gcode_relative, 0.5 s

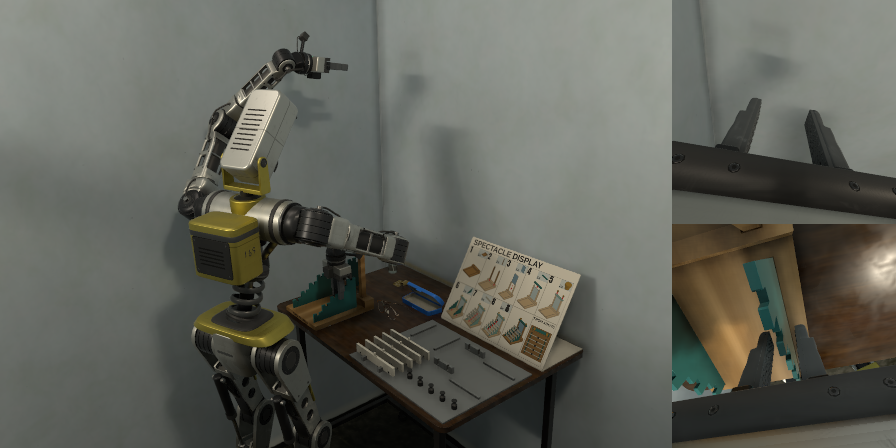R 388 -52 92, 0 0 -100, -39 -92 0, 24. L 539 -8 848, 90 -39 -17, -39 -92 0, 48. Base. Camera -1162 -1115 1018, 78 53 -33, 55 -84 -6

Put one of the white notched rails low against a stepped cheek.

T1 G91 G1 X-26.2 Y-33.1 Z61.7 A1.0 B1.6 C0.0 S24.5
